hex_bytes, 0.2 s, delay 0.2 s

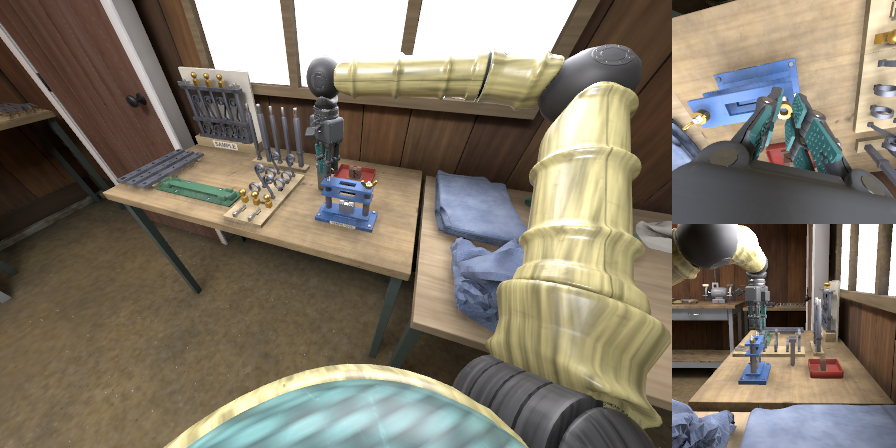R -24 332 617, 0 100 0, -69 0 73, 15. Base. Head -21 42. Camera 513, 0 67 74, 100 0 0

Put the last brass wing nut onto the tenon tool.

801808820800800800F03800800800800800
